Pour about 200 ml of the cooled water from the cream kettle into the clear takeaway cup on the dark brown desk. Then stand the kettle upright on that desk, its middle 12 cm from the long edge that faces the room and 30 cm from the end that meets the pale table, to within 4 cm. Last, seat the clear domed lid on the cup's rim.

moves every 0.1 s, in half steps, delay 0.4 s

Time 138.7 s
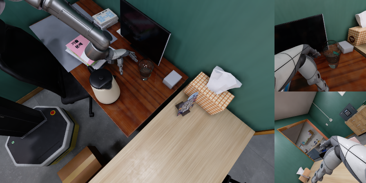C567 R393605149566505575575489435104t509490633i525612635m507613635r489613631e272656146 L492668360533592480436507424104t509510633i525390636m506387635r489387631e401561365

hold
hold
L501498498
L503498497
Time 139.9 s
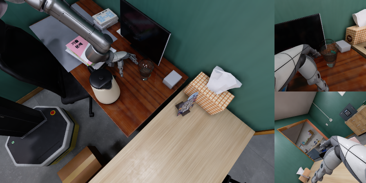C567 R393605149566505575575489435104t509490633i525612635m507613635r489613631e272656146 L493669357533592480435507425104t509510633i525390636m506387635r489387631e402563365

L493496502i501498499
L488496504i501498499
L484496507
L484498507
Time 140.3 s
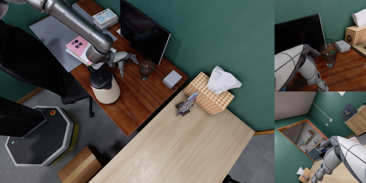C567 R393605149566505575575489435104t509490633i525612635m507613635r489613631e272656146 L494669357533592480435507425104t509510633i524388635m506387635r489387631e402563365

L488498504
Li500497499
hold
hold
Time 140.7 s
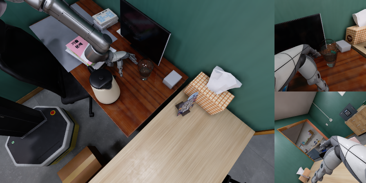C567 R393605149566505575575489435104t509490633i525612635m507613635r489613631e272656146 L492669358533592480435507425104t509510633i525390636m506387635r489387631e402562365

L498502506
L496508509
L498514510
L502514507
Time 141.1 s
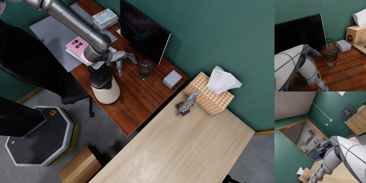C567 R393605149566505575575489435104t509490633i525612635m507613635r489613631e272656146 L491669358533592480435507425104t509510633i525390636m506387635r489387631e401561365

L503508503
L504502501
hold
hold
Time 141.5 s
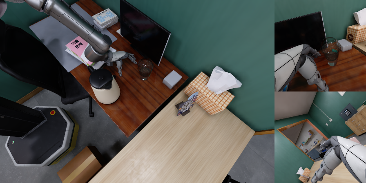C567 R393605149566505575575489435104t509490633i525612635m507613635r489613631e272656146 L492671360533592480434507425104t509510633i525389635m506387635r489387631e402563365

hold
L499494497
L500492494
L501490492
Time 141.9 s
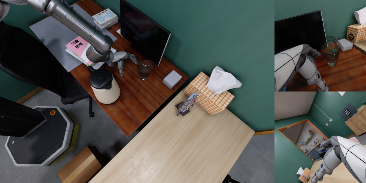C567 R393605149566505575575489435104t509490633i525612635m507613635r489613631e272656146 L493672360533592480434507425104t509510633i525389635m506387635r489387631e403564365

L500490494
L500490496
L501492498
L500492500
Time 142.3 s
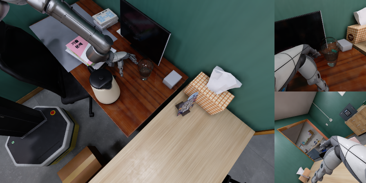C567 R393605149566505575575489435104t509490633i525612635m507613635r489613631e272656146 L493672359533592480435507425104t509510633i525389635m506387635r489387631e403564365

L500494500
L498494499
L499496497
hold
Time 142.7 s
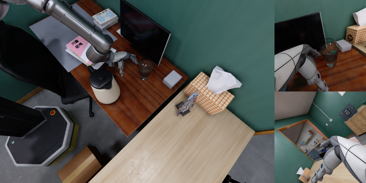C567 R393605149566505575575489435104t509490633i525612635m507613635r489613631e272656146 L494671358533592480435507425104t509510633i525389635m506387635r489387631e402564365

Li501497499
hold
hold
Li500498499
